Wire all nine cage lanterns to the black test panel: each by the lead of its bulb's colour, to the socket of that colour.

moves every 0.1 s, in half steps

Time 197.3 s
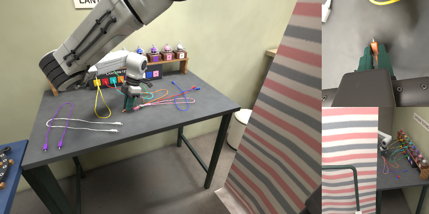C534 R459620422474595482442500582012e434545363

hold
hold
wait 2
R492488498
R480472497500502500500
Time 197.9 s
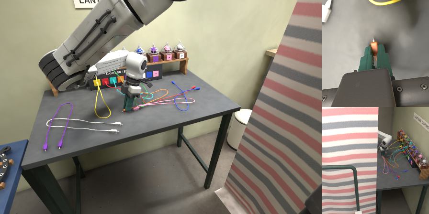C534 R459619422474595482442500582011e434544363

R465456502500514502500
R452444505498530502500
R441438509497542503500e456428494
R434438512497550503500e455418492
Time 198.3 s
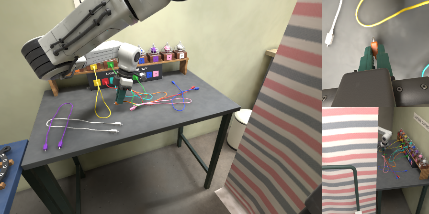C534 R449608423469594486459500591011e427534361

R435440516499556506500e460418487
R436444518499558506500e465422482
R440450521499560506500e471424481
R439454523501560504500e477428474
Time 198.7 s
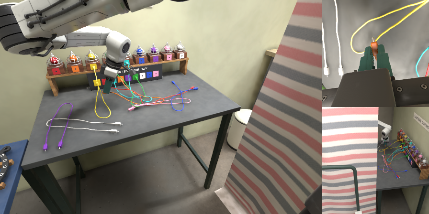C534 R435596427462593500501500600011e420517358

R441458525501560504500e482432471
R440460527503560507500e487438468
R441464532503558507500e492458461
R441466536503558505500e499484452
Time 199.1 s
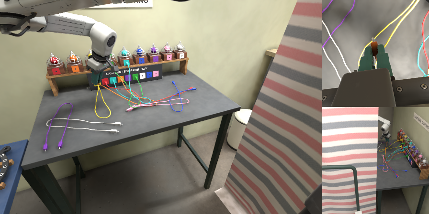C534 R423588433463591518543500590011e417504351

R438470539503560505500e503502451
R435474541503560505500e502496466
R434478546503558503500e500492484
R433482552505556503500e503514495
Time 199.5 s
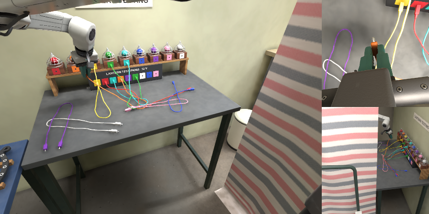C534 R409582442472590534577500563011e417503344

R430492556505548503500e504528509
R432504556503540503500
R443514553502524502500
R455518543
